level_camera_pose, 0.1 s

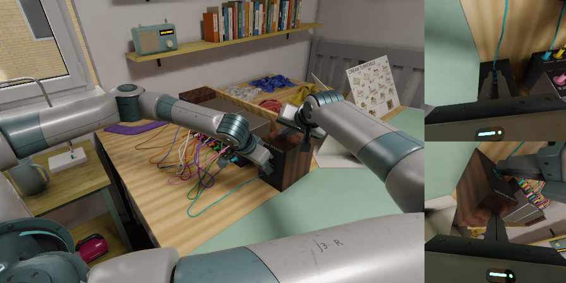R 218 398 670, -8 68 73, -89 -38 25, 0. L 152 507 617, 46 82 34, -60 0 80, 12. Base. Camera 595, -3 53 85, 100 7 0
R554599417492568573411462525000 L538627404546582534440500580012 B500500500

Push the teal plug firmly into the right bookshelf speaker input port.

R554605417491571570411462526006 L540627405546582534440500580000
